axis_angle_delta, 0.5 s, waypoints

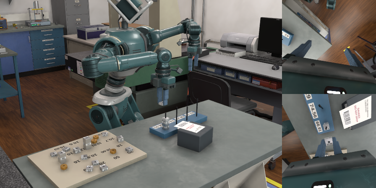R 391 -361 171, 0 -1 -100, 91 -42 0, 23. L 381 169 209, 0 0 -100, 0 100 0, 110. Base. Camera 879 -1665 678, -39 86 -32, 91 41 -1

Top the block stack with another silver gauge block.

right position: 0.6 2.6 -0.3; rotation: 0.96 -0.24 0.11 0.3; gripper: 1.9
left position: 0.0 0.0 0.0
base: 0.0 0.0 0.0
